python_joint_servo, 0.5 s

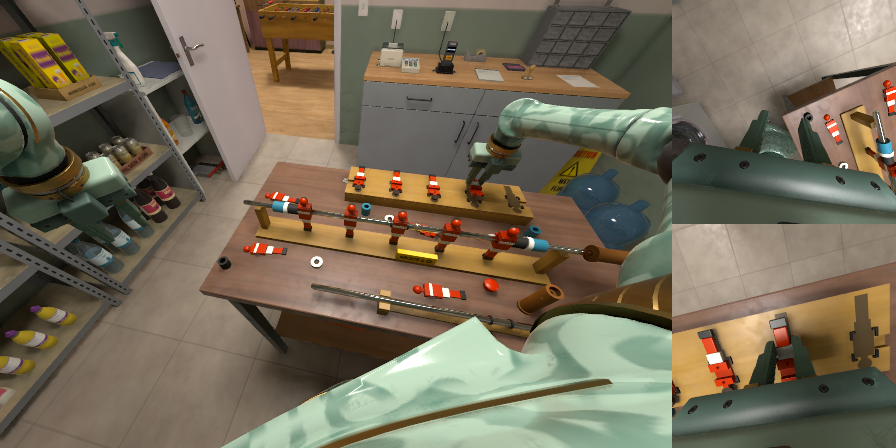R joints 103 76 -117 69 114 -74 48, 455 -633 78, 14 -11 -98, -56 -83 1, 22. L joints 80 41 -60 106 125 -140 -51, 500 218 213, 19 6 -98, 32 -95 0, 42. Torso joints 369. Base. Head -23 50. Camera 126 -30 520, 59 -25 -77, -39 -92 0
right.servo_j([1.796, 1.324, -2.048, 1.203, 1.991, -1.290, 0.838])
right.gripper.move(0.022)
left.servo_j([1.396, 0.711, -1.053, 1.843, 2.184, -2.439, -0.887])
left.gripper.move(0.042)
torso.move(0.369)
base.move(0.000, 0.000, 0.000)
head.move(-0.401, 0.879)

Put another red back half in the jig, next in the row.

right.servo_j([1.789, 1.321, -2.049, 1.198, 1.989, -1.282, 0.839])
right.gripper.move(0.014)
left.gripper.move(0.043)
